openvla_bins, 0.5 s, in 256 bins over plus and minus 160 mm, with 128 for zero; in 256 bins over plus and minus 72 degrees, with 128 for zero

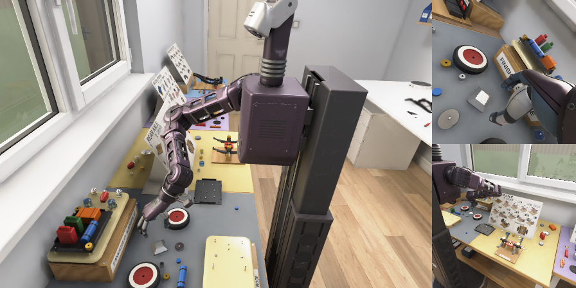R -196 278 841, -3 86 50, -88 21 -42, 56, tips 12 5 104, 20 73 106, 5 74 105, -8 34 55, -18 33 50. Base. Camera 734, 3 -86 -50

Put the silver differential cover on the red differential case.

133 167 133 128 129 128 176 128 128 128 128 128 128 128 128 128 128 128 128 128 128 128 128 128 128
